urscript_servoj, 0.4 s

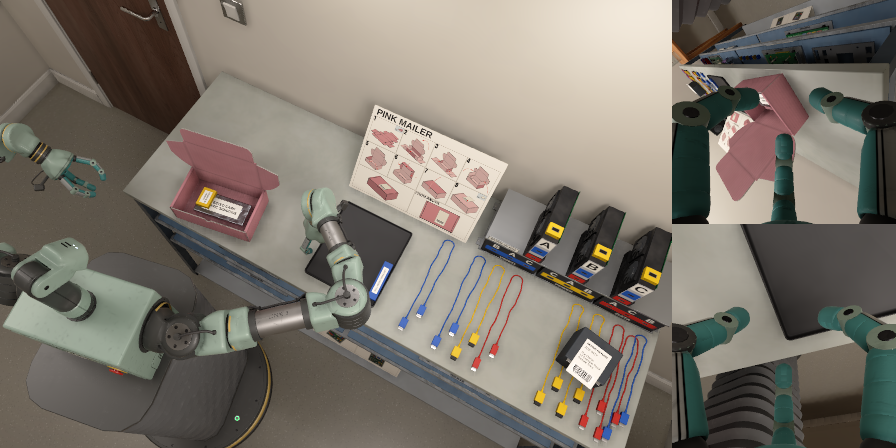R joints 106 67 -112 107 -115 97 -21, 442 -389 116, -1 1 -100, -86 -50 0, 67, tips 0 -42 146, 36 21 147, -36 21 147. L joints 50 76 -48 106 -83 92 82, 393 304 158, -4 -71 -70, 4 70 -71, 50, tips 0 33 147, 28 -16 146, -28 -16 146. Torso joints 396. Base. Camera -84 -607 1492, 39 13 -91, 30 -95 0
servoj([1.8423, 1.1628, -1.9507, 1.8668, -2.0105, 1.6957, -0.3677]) # right
rq_move(134) # right
set_thumb([0.000, -0.042, 0.146]) # right
set_index([0.036, 0.021, 0.147]) # right
set_middle([-0.036, 0.021, 0.147]) # right
servoj([0.8698, 1.3346, -0.8397, 1.8512, -1.4450, 1.6067, 1.4344]) # left
rq_move(166) # left
set_thumb([0.000, 0.033, 0.147]) # left
set_index([0.028, -0.016, 0.146]) # left
set_middle([-0.028, -0.016, 0.146]) # left
set_torso([0.396])
set_base([0.000, 0.000, 0.0000])

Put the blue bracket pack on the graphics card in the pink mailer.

servoj([1.8676, 1.3384, -2.0461, 1.6226, -2.0080, 1.6563, -1.3028]) # right
rq_move(135) # right
set_middle([-0.036, 0.020, 0.147]) # right
servoj([0.8706, 1.3338, -0.8401, 1.8504, -1.4461, 1.6077, 1.4345]) # left
rq_move(165) # left
set_index([0.029, -0.017, 0.146]) # left
set_middle([-0.029, -0.016, 0.146]) # left
set_base([0.000, 0.000, 0.0002])
